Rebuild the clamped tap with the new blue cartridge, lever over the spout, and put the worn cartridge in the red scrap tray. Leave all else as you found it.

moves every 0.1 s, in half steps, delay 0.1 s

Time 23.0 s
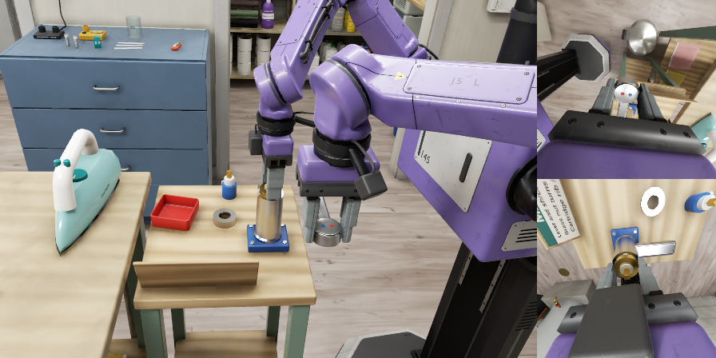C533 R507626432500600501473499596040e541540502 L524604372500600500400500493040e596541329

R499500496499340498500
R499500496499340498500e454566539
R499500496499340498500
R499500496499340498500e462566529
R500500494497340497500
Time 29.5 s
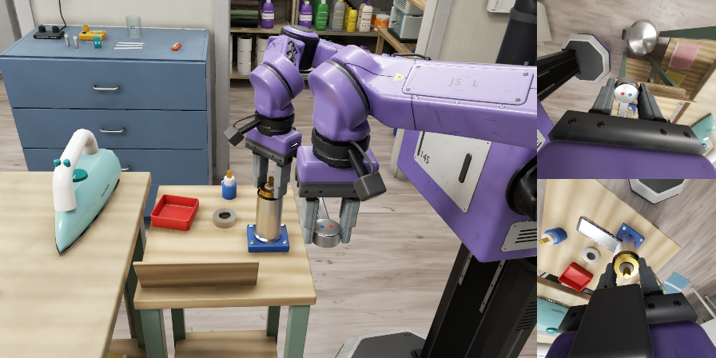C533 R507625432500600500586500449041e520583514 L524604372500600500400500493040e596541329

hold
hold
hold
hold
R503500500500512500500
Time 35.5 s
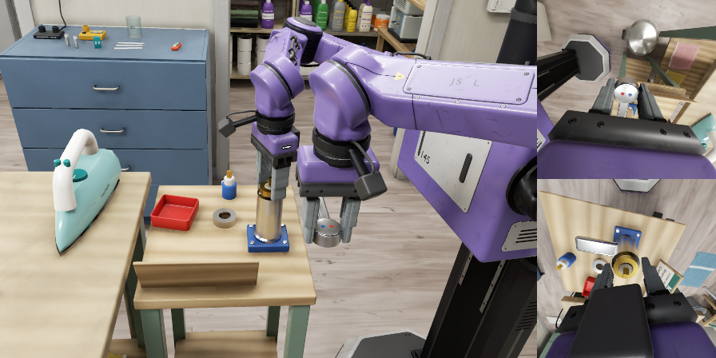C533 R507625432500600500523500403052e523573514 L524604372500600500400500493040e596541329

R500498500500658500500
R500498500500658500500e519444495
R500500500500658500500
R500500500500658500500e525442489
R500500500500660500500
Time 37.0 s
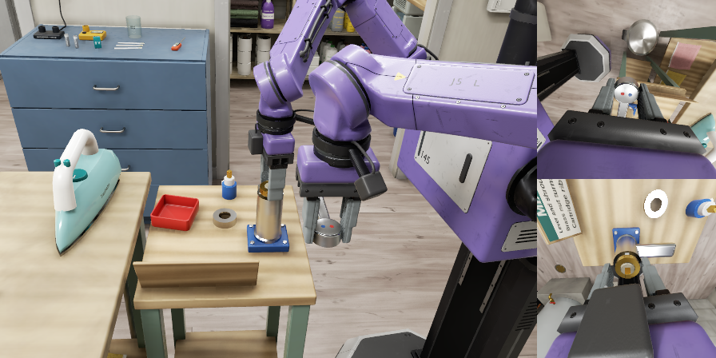C533 R507625432500600500500500600052e543537500 L524604372500600500400500493040e596541329

R500498500500650500500
R498498501500608500500
R500500500500560500500
hold
hold
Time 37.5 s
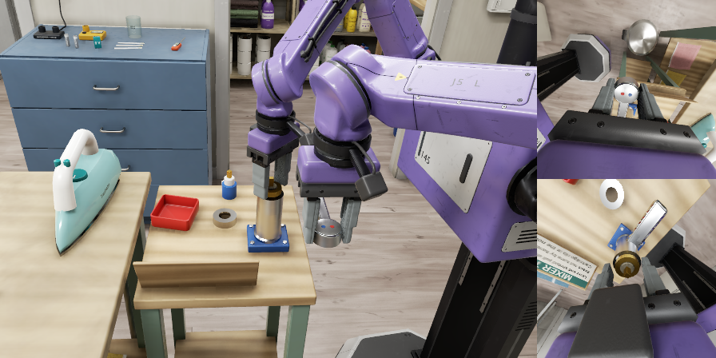C533 R507625432500600501564499577052e551532492 L524604372500600500400500493040e596541329

hold
hold
R502500499500486500500e489506512
R500500500500466500460
R500500500500426500460
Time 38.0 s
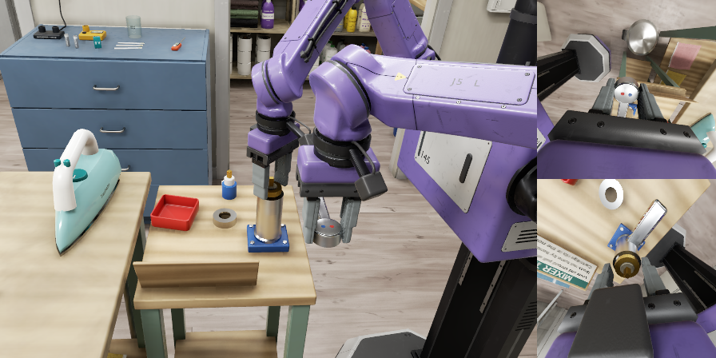C533 R507625432500600500560500580044e550533493 L524604372500600500400500493040e596541329

R500498503500390500460e458528543
R497498500498362501490
R497498500498350501490e446548554
R499498498498346501490
R497498497499346498500e448558547
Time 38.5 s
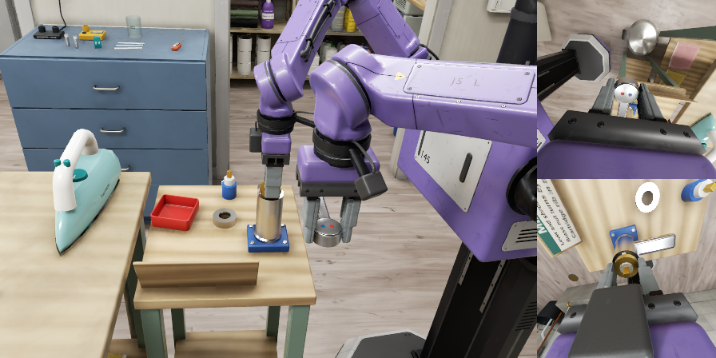C533 R507625432500600501475499597040e541540502 L524604372500600500400500493040e596541329

R497498497499344498500
R497496497499344498500e453560537
R499496496497344500500
R499496496497346500500e460562531
R500496494499346498500
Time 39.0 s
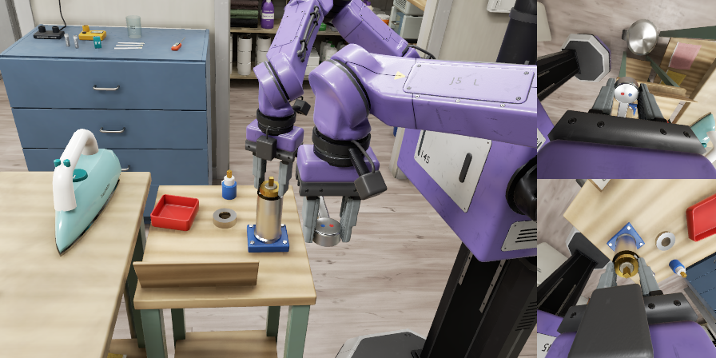C533 R507625432499600501403499522040e532551510 L524604372500600500400500493040e596541329

R500496494499346498500e466564521
R500496494499346498500
R502496493499346498500e470564514
R503496495499346498500
R503496495500344497500e475562508
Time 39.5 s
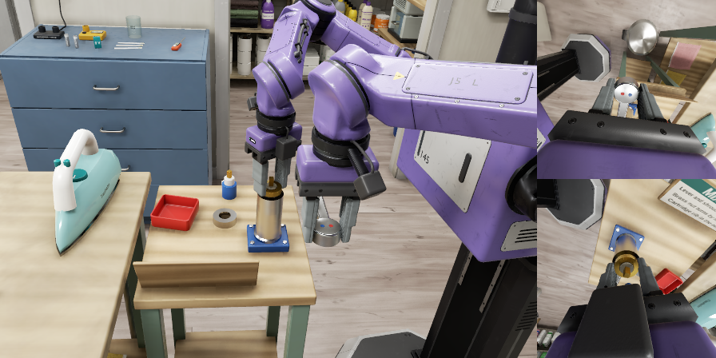C533 R507625432499600500434499424040e526563514 L524604372500600500400500493040e596541329

R503496495500344497500
R505496496500344497500e480558501
R505494496500346497500
R505494496500344497500e483558496
R506494498502344499500
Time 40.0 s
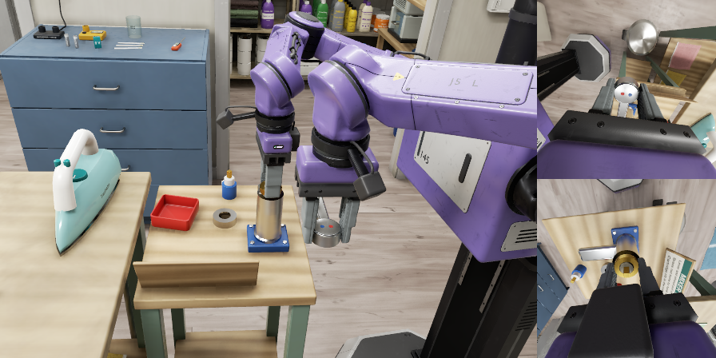C533 R506625432500600500537500407040e522575514 L524604372500600500400500493040e596541329

R504494499500352500500e486560493
R503500500500394500500
hold
hold
hold
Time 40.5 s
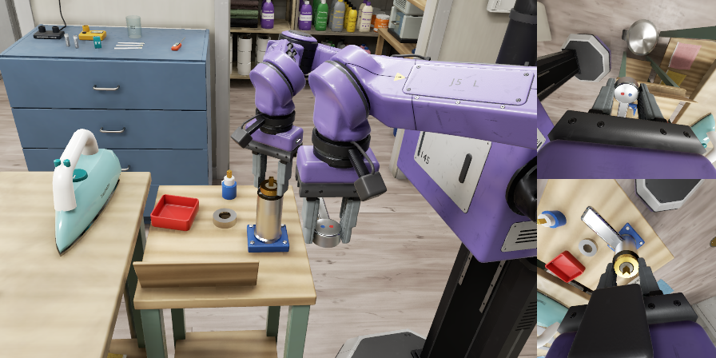C533 R507624432500600500587500451040e520583513 L524604372500600500400500493040e596541329

hold
hold
R502480499
R500458500
R500430500500502500500
R496418498500506500500
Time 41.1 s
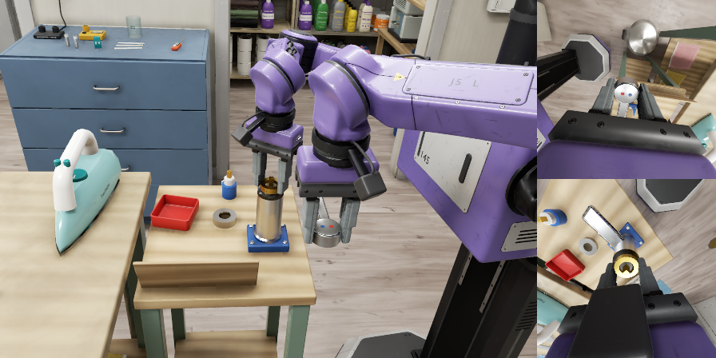C533 R507621432500600500587500452040e521579513 L524604372500600500400500493040e596541329

R481434495500512500500
R465466490500518500500
R445518484500526500500e492514475
R428560480500536500500
R420592476500548500500
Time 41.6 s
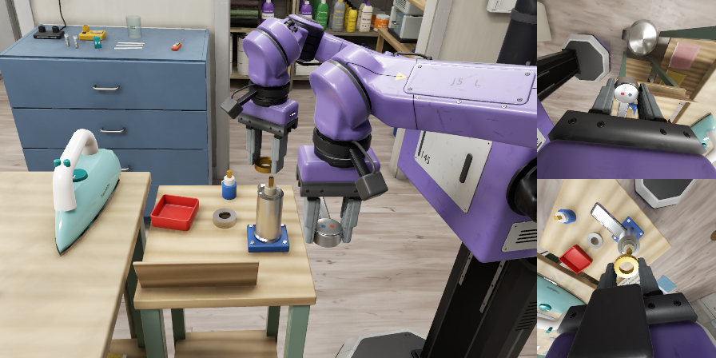C533 R501613430501600500582500442040e521576509 L524604372500600500400500493040e596541329

R420608476500554500500
R428618480500558503500e487562469
R439626483500556503500
R453630487500552503500
R467630491498546501500
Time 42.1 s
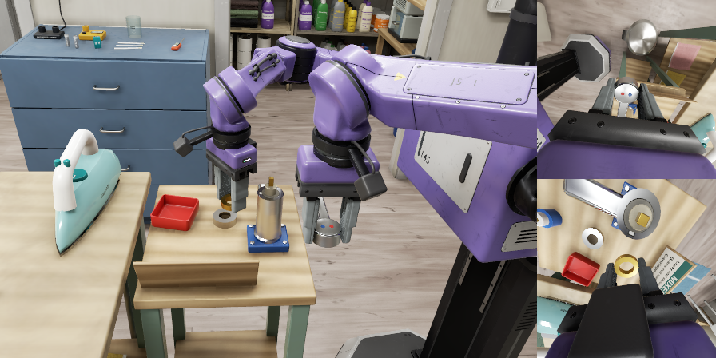C533 R487633426501600501558500418040e518585503 L524604372500600500400500493040e596541329

R481614495498534501500e501554492
R490594498498524501500e500548497
R497562500
R500538500
R502518499
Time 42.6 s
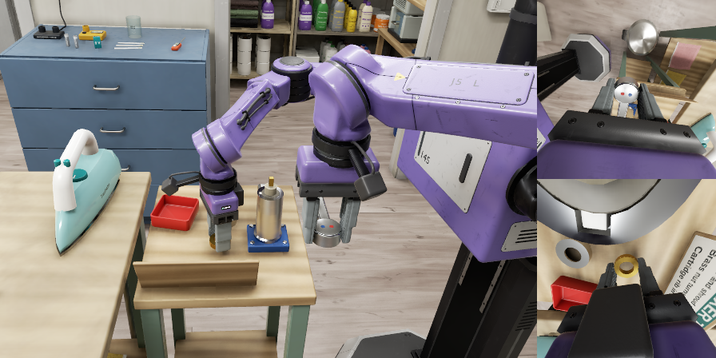C533 R482655425501600500536500407040e518596501 L524604372500600500400500493040e596541329

R502510499500500500520
R500506500
hold
hold
hold
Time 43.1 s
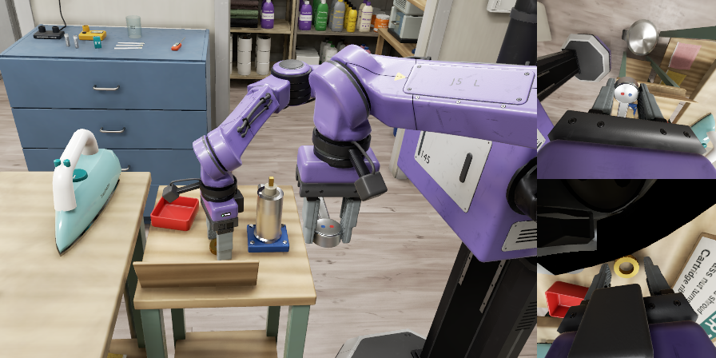C533 R482657425501600500536500407060e518596501 L524604372500600500400500493040e596541329

hold
R502472499
R503442500500502500495
R510406502500508500500e501454510
R518386506500514500493
R532378510500518500500
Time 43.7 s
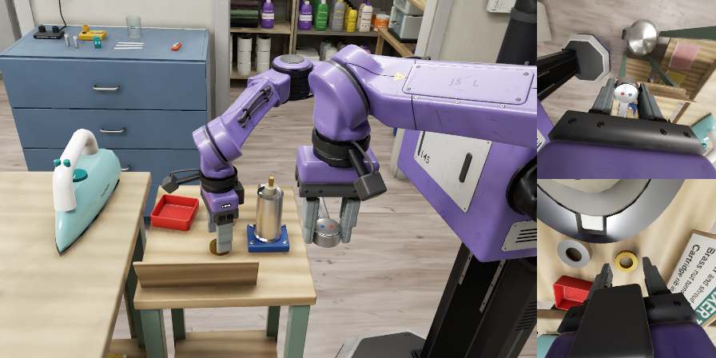C533 R483648425501600500534500406048e518590502 L524604372500600500400500493040e596541329

R544376512500522500493
R560382518500522500500e513422528
R569386520500524500494e518424534
R575390523502524499500e523426533
R575394523502522499497e526426531
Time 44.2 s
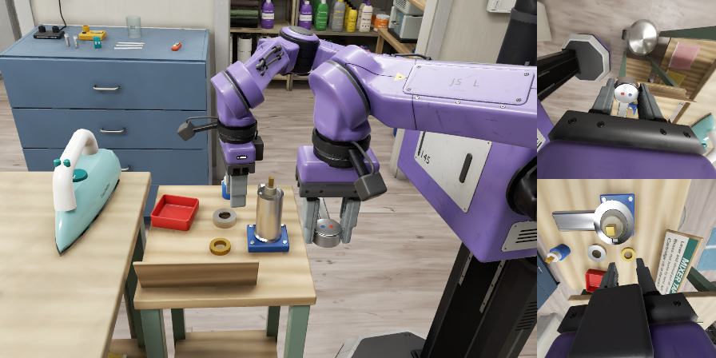C533 R493624428500600499520499402035e521574508 L524604372500600500400500493040e596541329

R568408521502518499500
R558430516502514499500
R544468512500510497500
R531502508500508497500
R517520504
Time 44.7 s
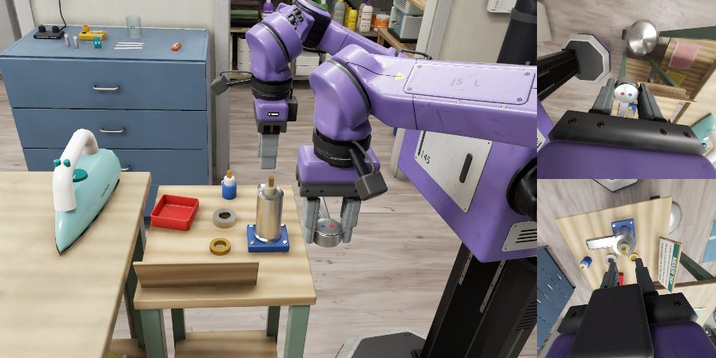C533 R506609431500600500508500400032e525565513 L524604372500600500400500493040e596541329

R507522502500502500497
R503516500500500500497
R501512502
hold
R500504500
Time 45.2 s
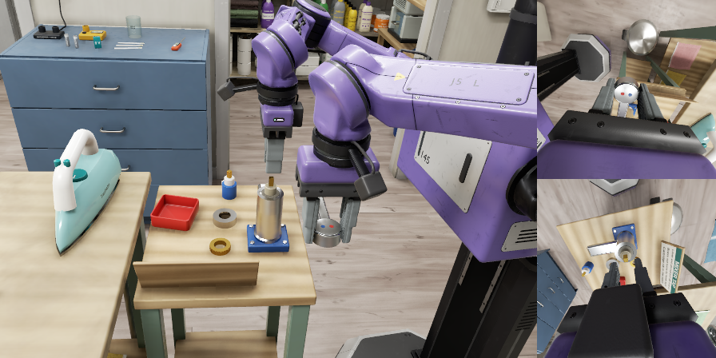C533 R507612432500600499507499400029e525566514 L524604372500600500400500493040e596541329

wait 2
R500500500
hold
R500510500
R498530501501498502500
R498546501
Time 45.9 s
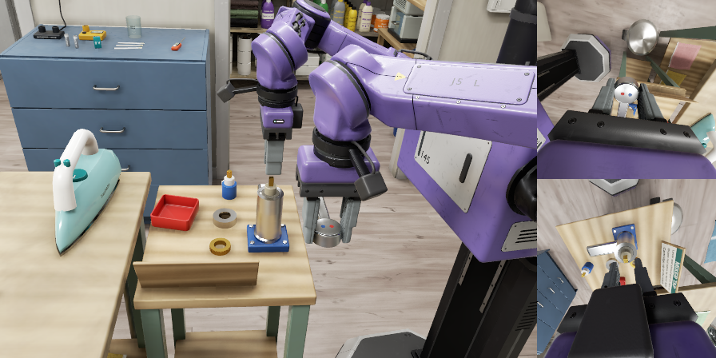C533 R507613432500600499507499400029e524567514 L524604372500600500400500493040e596541329

R500550503e490530503
R501538502
R500524500
R500512500
hold
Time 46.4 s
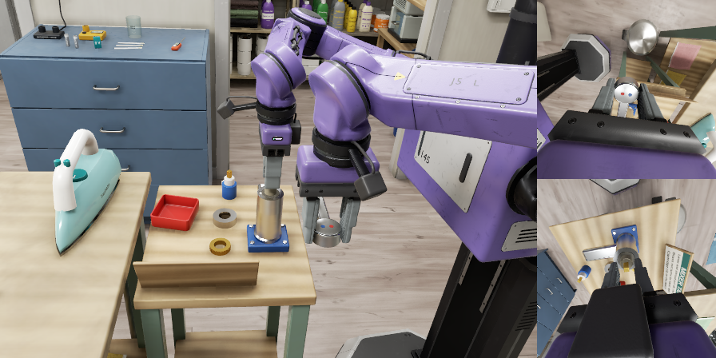C533 R507621432500600500508500400029e523571514 L524604372500600500400500493040e596541329

hold
hold
R500500500500500500471
hold
hold
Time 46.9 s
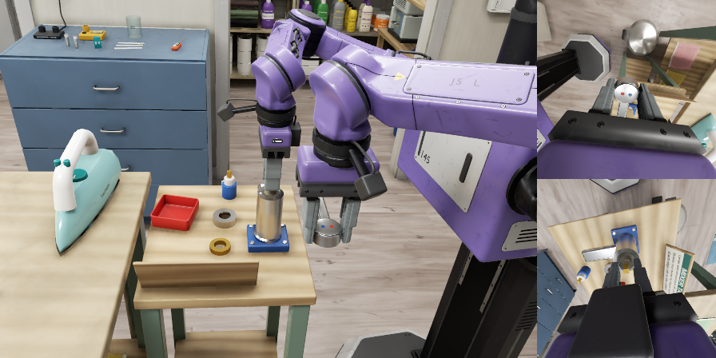C533 R507622432500600500508500400008e523571514 L524604372500600500400500493040e596541329

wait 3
R502482499
R502466499
R502450499
R502434499
R503414500
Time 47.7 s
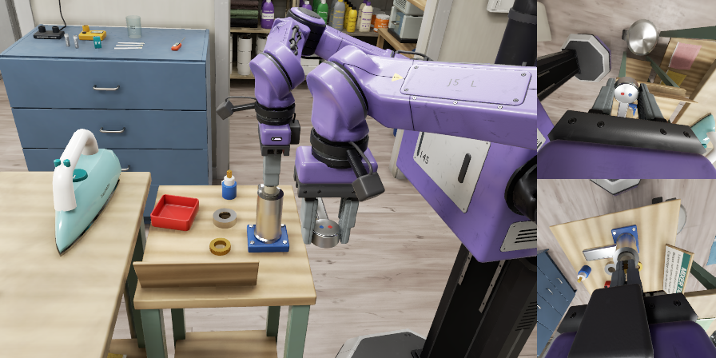C533 R507619432501600501508501400008e524568514 L524604372500600500400500493040e596541329

R498408501498502501500e513464494
R482420507500504500500e510474497
R460448515500508500500e505490496
R426490523502512499500e497508500
R396520532500516500500e490524501
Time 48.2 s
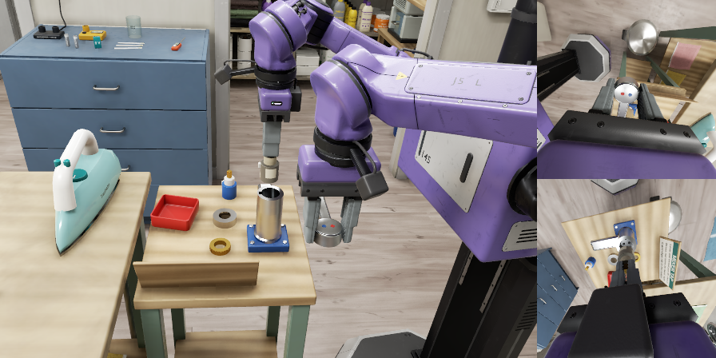C533 R503604433500600500505500400008e526564513 L525604372500600500400500493040e596541329

R380540538500520500500e486536499
R373548542501522502500e485540494
R371550543501524502500e484542487
R371550543501526502500e483538477
R371552543501526502500
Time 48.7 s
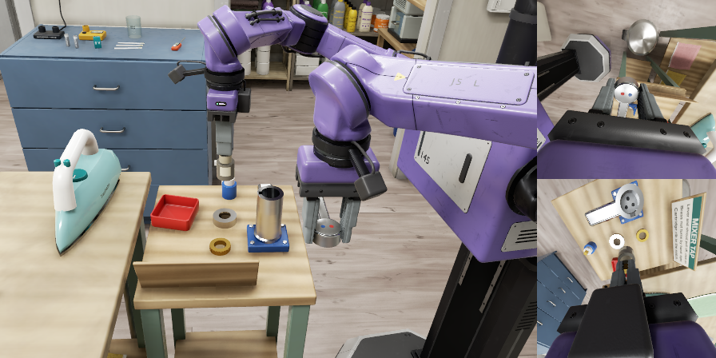C533 R479611441501600500491500400008e522571511 L524604372500600500400500493040e596541329

R376558542501524502500
R395572534500522503500
R420586526500518503500
R450582516500512503500
R474568509
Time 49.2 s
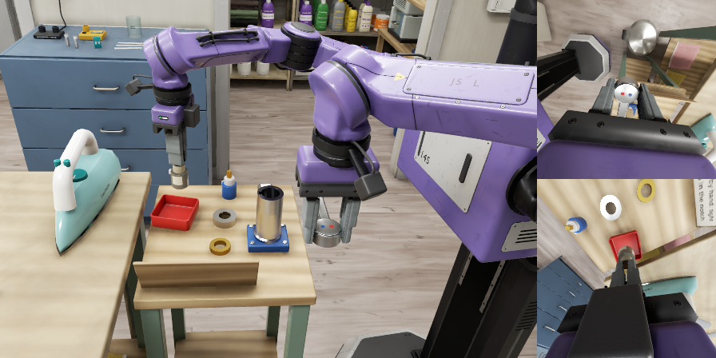C533 R457625448501600500475500403008e519579504 L524604372500600500400500493040e596541329

R490542503
R498522501
R502508499500502500500
hold
hold
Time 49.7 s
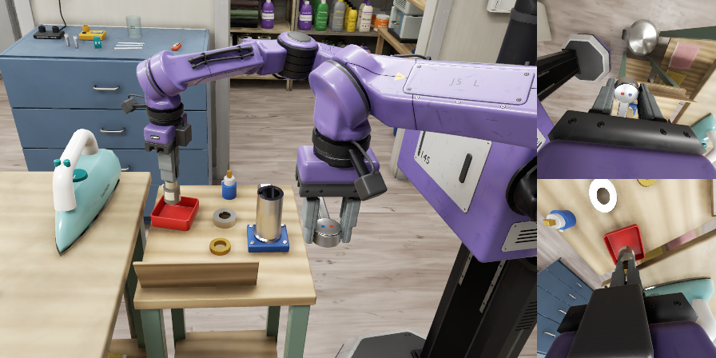C533 R455632449500600500473500404008e519581504 L524604372500600500400500493040e596541329

R501498502
R501510502
R504530502e498524510
R506548500e498534513
R507554499e498534513
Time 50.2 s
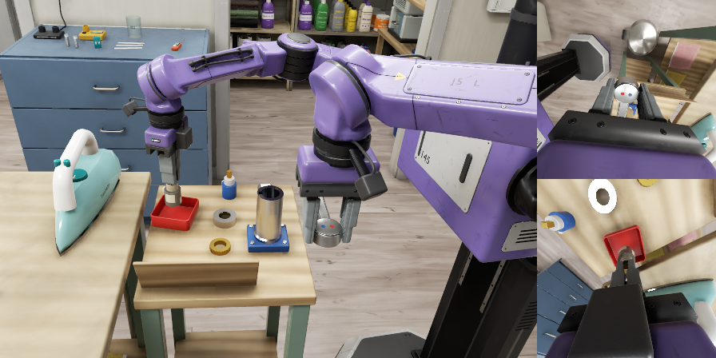C533 R456636449500600500473500404008e519584504 L524604372500600500400500493040e596541329

R504544499e501524510
R504530499e501514507
R503516500e501508504
R502508499e501502502
R500516500500500500522e501504502
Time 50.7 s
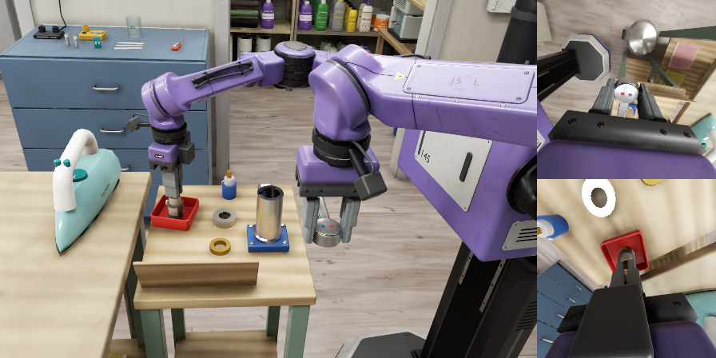C533 R457642449500600500473500404008e518587506 L524604372500600500400500493040e596541329

hold
hold
hold
hold
hold
R501474502
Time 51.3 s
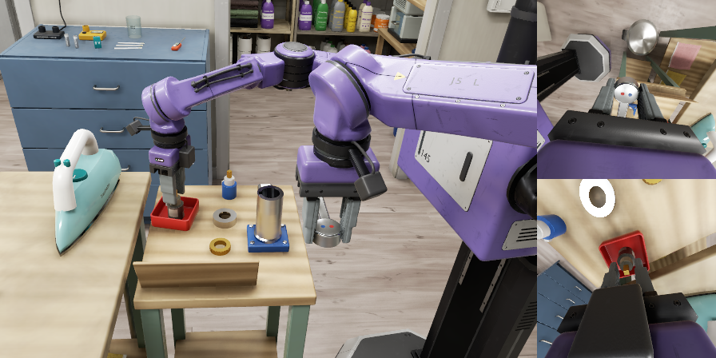C533 R456644449500600500473500404030e518588506 L524604372500600500400500493040e596540329

R503446503500502500500
R516422513500508500500
R530416527500516500500
R556434547500524500500
R575456567500532500500
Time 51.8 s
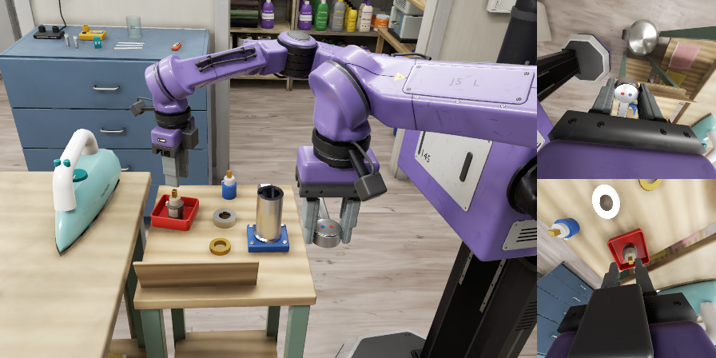C533 R459632451500600500468500405030e519582508 L524604372500600500400500493040e596540329

R591478580500536500500e542478621
R599488587500538497500e552488624
R598498582500536497500
R589506574500530497500
R568524555500524497500
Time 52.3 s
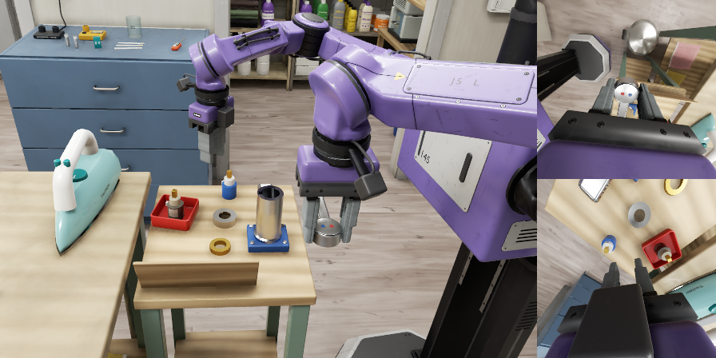C533 R479628468499600500444499417030e530577535 L524603372500600500400500493040e596541329

R544540536500518497500
R521542519
R509534508
R503520503
R503512500
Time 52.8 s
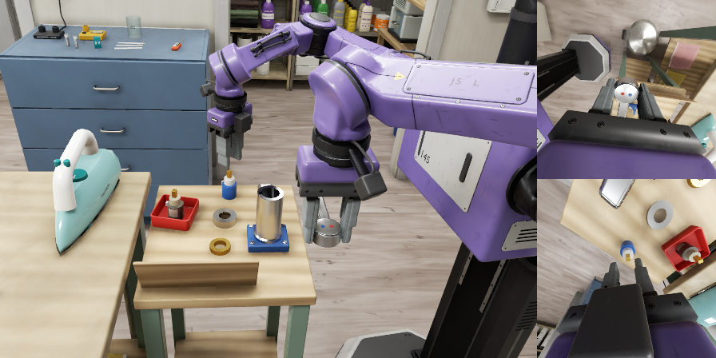C533 R485635473500600500438500422030e534579541 L524604372500600500400500493040e596541329

hold
hold
hold
hold
R497520497501498502500
R496536495501496502500
